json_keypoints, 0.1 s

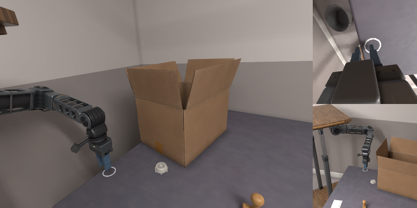R 488 -369 777, 0 -1 -100, -70 -71 0, 29. Camera -65 -559 1219, 94 -9 -33, -12 -99 -8
{"arm": {"points": [487.9, -367.9, 896.8, 505.6, -351.1, 776.7, 470.9, -386.1, 776.8]}}

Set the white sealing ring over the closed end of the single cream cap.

{"arm": {"points": [484.7, -367.9, 891.3, 502.4, -351.1, 771.2, 467.7, -386.1, 771.3]}}
